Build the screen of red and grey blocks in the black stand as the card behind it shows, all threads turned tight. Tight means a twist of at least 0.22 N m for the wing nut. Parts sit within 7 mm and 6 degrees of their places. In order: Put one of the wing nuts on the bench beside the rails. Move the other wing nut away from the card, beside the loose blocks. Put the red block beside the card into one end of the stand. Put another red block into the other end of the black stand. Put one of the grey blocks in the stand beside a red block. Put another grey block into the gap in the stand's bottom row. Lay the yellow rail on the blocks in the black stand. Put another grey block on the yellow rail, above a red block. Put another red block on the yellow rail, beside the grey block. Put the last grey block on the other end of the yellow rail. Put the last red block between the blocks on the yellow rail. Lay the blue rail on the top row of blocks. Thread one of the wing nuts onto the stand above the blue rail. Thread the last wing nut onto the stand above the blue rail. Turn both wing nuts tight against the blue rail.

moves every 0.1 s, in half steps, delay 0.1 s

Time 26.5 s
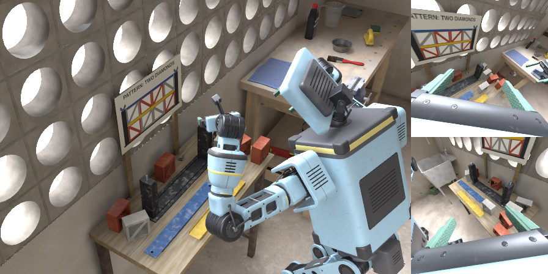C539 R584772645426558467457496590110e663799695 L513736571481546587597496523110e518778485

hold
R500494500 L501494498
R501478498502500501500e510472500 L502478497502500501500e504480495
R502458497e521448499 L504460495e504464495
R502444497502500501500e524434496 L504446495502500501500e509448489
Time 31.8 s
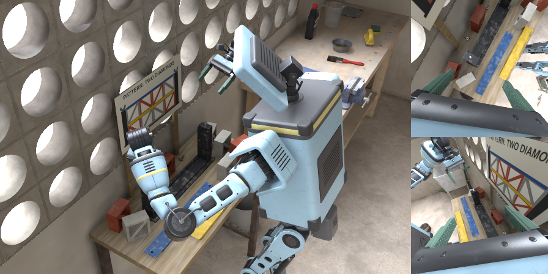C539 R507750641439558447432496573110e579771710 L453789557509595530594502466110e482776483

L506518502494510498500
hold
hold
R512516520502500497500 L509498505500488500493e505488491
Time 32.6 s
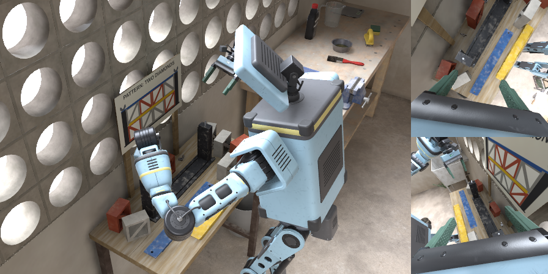C539 R515759653444564448430496572110e593775714 L459792562505595529598500482084e482775483

R549562577510498487500 L528538568506462499491
R548560578510498487500 L525550575510464500500
R549560577510496487500 L521558580510466500491
R549560577510496487500 L516566581512466501500
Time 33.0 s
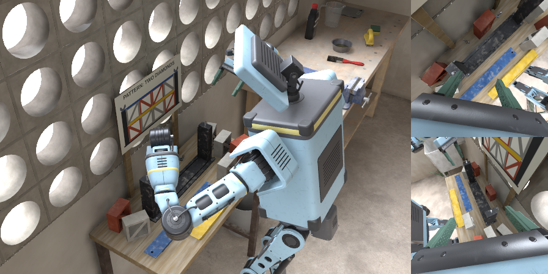C539 R526773670451573452428498570110e611778717 L465802578497594535600500509066e480783490

R548562578510498487500 L507572579513466503492
R548560578508498486500 L498578574515466504500
R549558574507498488500 L490582568516468505495
R539546558507498491500 L480586561517468508500
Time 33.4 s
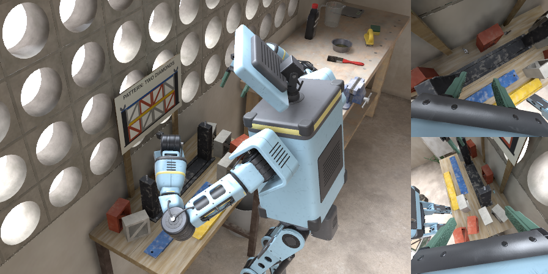C539 R535784685458579455427500568110e624778717 L465817593487590542595500531053e481793497

R526530541506498492500 L471588553518468509500
R513518523 L461590543520470510500
R505508509 L453592532519470512500
R502502504 L444590520517470514500
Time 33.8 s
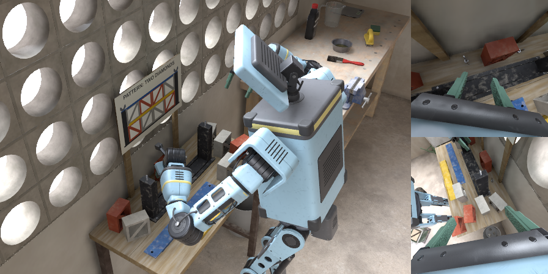C539 R540790692462582457426501567110e632776716 L457838605469581549584500554053e489808504

L442584513517472514500
L451568505513478513500
L463548499510484510500
L475526496505490506500
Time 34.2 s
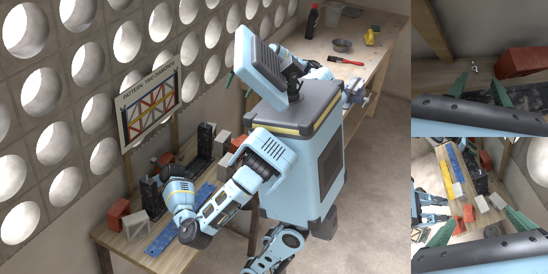C539 R540790693462582457426501568110e632776716 L447853607454573551574500568053e496816506

L487512497
hold
hold
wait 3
L498498503496492495497
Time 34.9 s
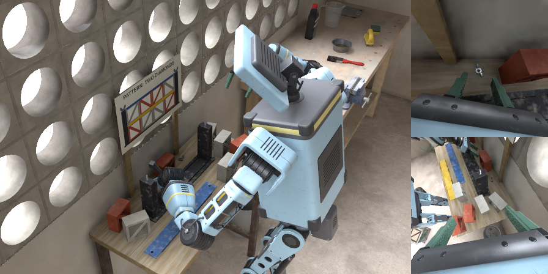C539 R540790693462582457426501568110e632776716 L445854607452572550573500569053e496817506

L495498506491482488494
L494496511486476482500
L494498511485476481500
L490510513488482486500
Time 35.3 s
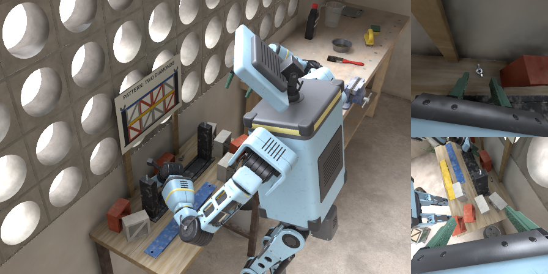C539 R540790693462582457426501568110e632776716 L444853608454580539563499578047e494818516

L487524513493490492500
L485532513496496495500
L483530512
L484526511
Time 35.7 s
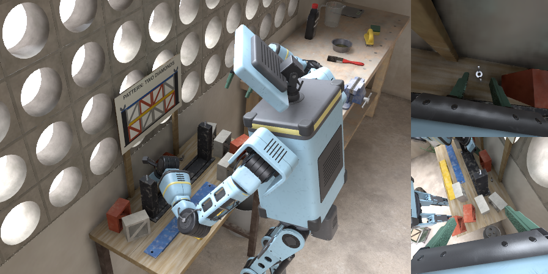C539 R540790693462582457426501568110e632776716 L441859611457585532557498582047e494819523

L489520507
hold
hold
L500500500502500501460
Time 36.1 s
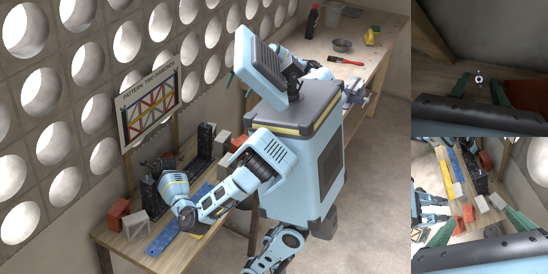C539 R540790693462582457426501568110e632776716 L439862612457584532557498582047e494819524

L500502500500500500460
L500500500500500500460
hold
hold
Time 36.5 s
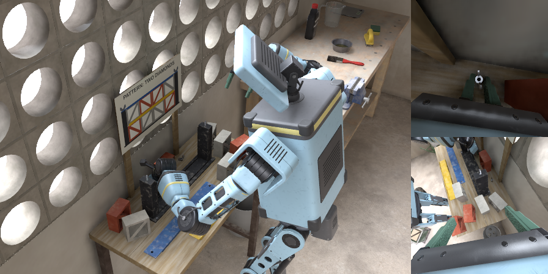C539 R540790693462582457426501568110e632776716 L439862612457584532557498582015e494819524

hold
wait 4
L501472498
L507442498500502500500
L521418496500508497500
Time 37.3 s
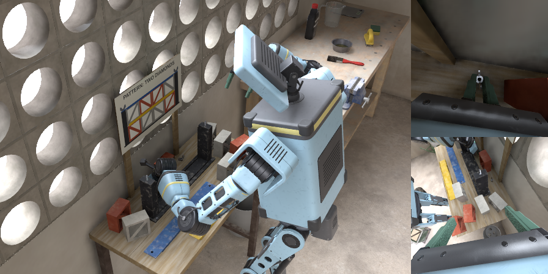C539 R540790693462582457426501568110e632776716 L439858612456584532557498582015e492818523

L536408493500516497500
L543402488500520497500
L546404480499524494500
L549406470499528494500
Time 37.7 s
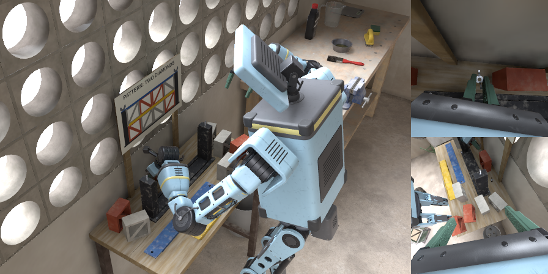C539 R540790693462582457426501568110e632776716 L447838610462585537567497575015e488812517

L551412461501532496500
L552422449501536496500
L551434441498538496500
L548450436498538496500
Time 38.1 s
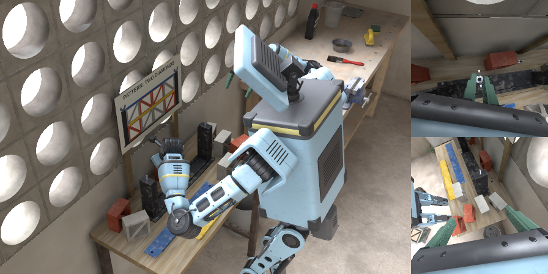C539 R540790693462582457426501568110e632776716 L458820600474586545583496556015e485804505

L543464432500538497500
L539478427500538497500
L539490424500540497500
L536504421501540498500
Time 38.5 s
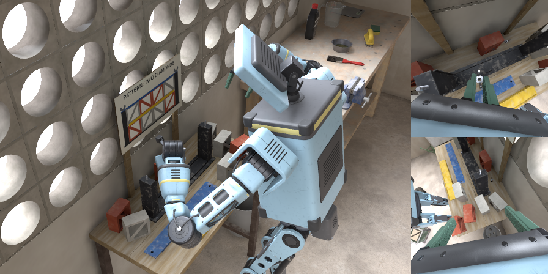C539 R540790693462582457426501568110e632776716 L467813585488586549595495531015e489794486

L532512423500538500500
L526518434500530500500
L519520446500524500500
L515522451500522500500e521398450
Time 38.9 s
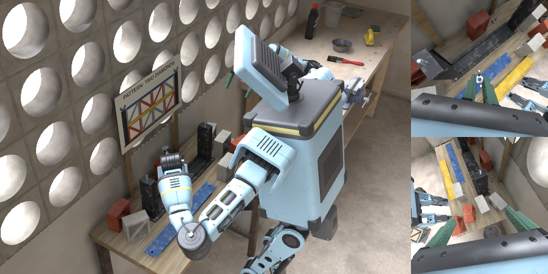C539 R540790693462582457426501568110e632776716 L474816570501586551600495506015e497779468

L513522457501520498500e506352467
L511522463500518500500e494336488
Re500498500 L507522465502514501500e495372506
R500502500 L507524468502514501500
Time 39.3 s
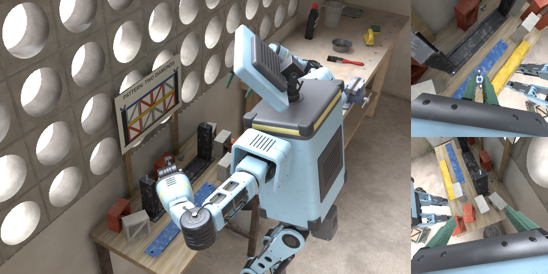C539 R540791693462582457426502568110e632777716 L477822561509586550599495491015e497749465

R500494500502500501500 L506520467500514503500
L512540459500518500500
L513556444502526501500
L516576434503530502500
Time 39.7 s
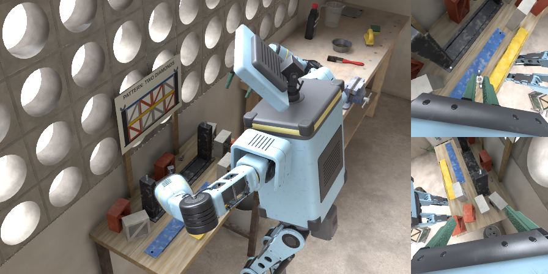C539 R540790693462582457426501568110e632776716 L479828553514586549598496478015e498743465

L515588435503530502500
L511592443504526501500
L508594453504524501500
L507586468503518502500
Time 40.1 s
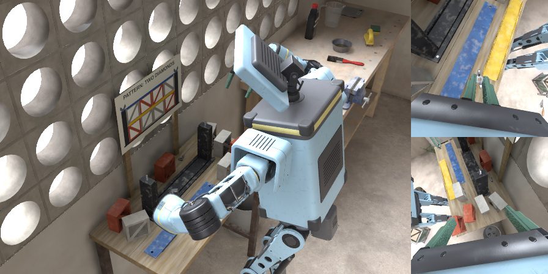C539 R540790693462582457426501568110e632776716 L482847540523584548591498459015e499753463

L505570484502510501500
L502550494
L500532500
L500516500
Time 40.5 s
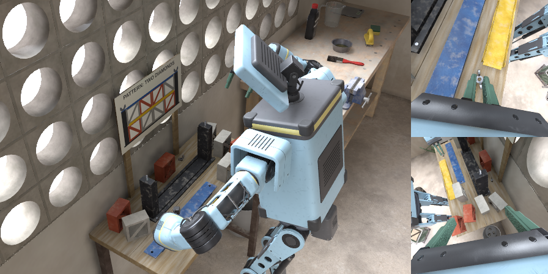C539 R540790693462582457426501568110e632776716 L482860537526584548588499453015e500763463

L500506500
hold
L500504500
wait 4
L500504500500500500524
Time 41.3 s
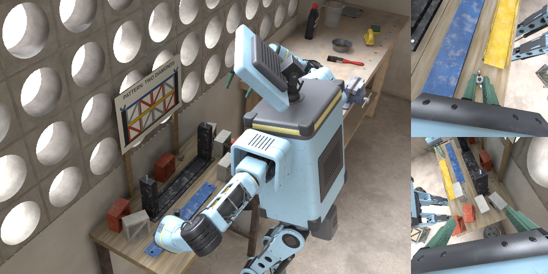C539 R540790693462582457426501568110e632776716 L482862537526584548588500453015e500765463

hold
hold
R500500500
hold
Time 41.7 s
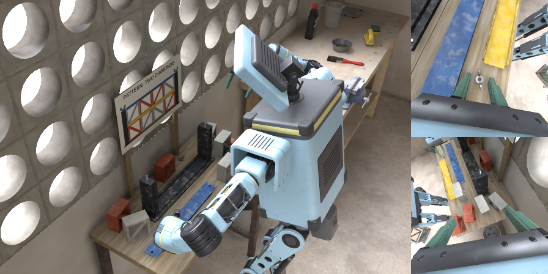C539 R540790693462582457426501568110e632776716 L482863537526584548588500453039e500765463

hold
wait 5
Le504506495
hold
Le506508495
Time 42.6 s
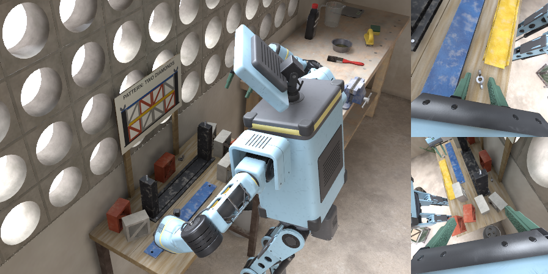C539 R540790693462582457426501568110e632776716 L482863537526584548588500453039e500766463

Le509512495
Le513516493
Le516520492
Le522528492
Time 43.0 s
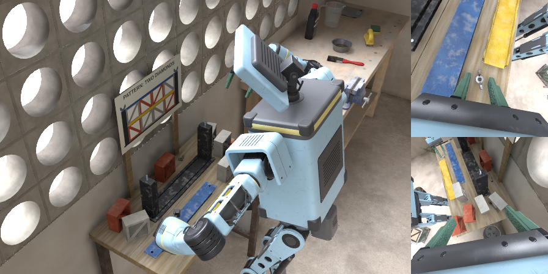C539 R540790693462582457426501568110e632776716 L482863537526584548588500453039e502768462

Le527536491
L502500501e533540490
L502500501e532540492
Le521526496
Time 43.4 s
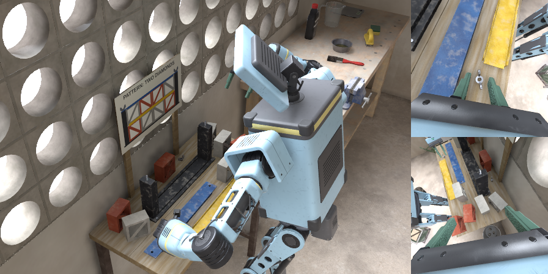C539 R540790693462582458426501568110e632776716 L482862537526584548588500453039e510777459

hold
hold
hold
hold
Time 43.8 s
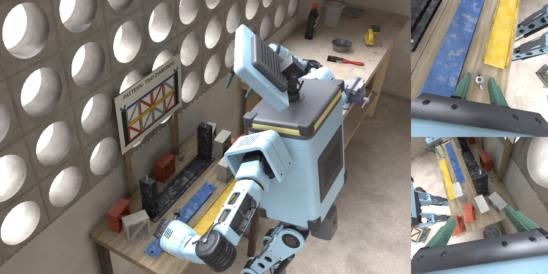C539 R540790693462582457426501568110e632776716 L482863537526584548588500453039e511778459

L500472497
L499448502
L507450533503498500500
L511466564506496499497
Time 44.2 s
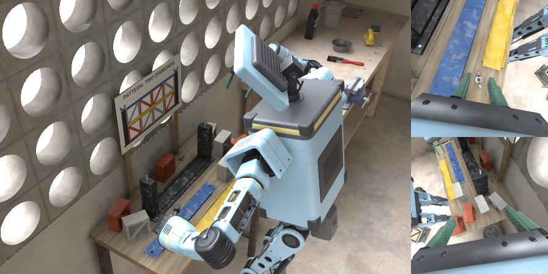C539 R540790693462582457426501568110e632776716 L482856538525584548588500453039e510773458

L511482567
L507492556502498501500
L506496551e510564510
L509496547502498501500e517576514
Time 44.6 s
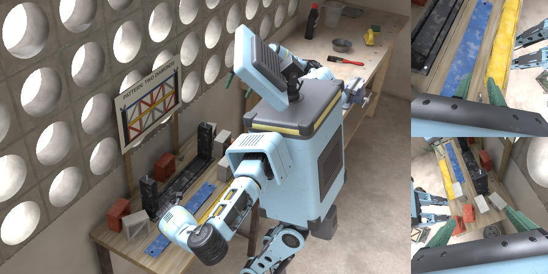C539 R540790693462582457426501568110e632776716 L485852553524583551589501455036e506778462

L510496556502496501500e514578521
L509492580500496503500e501588541
L508490603498494503500
L508488613498494506500
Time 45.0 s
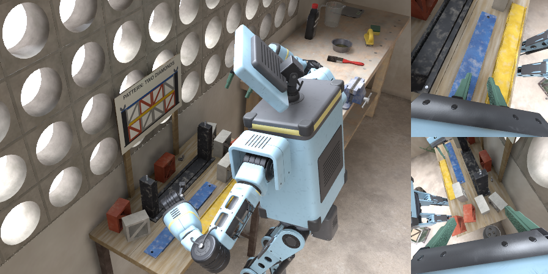C539 R540790692462582458426501568110e632776716 L487851569521583551591502458036e506797471

L508490613497494508500
L507490612495494506500
L505490611495494506500
L504490609495494506500
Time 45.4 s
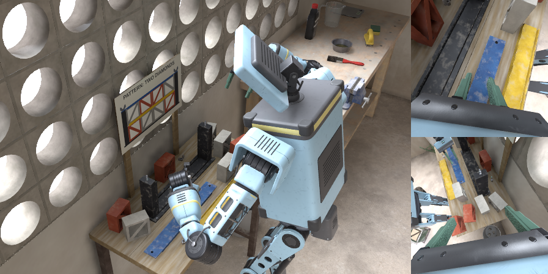C539 R540790693462582458426501568110e632776716 L488848593515586549593506462036e500814493

L502492611495494506497
L500492611494492508497
L495494610493492509500
L492496608491494508500
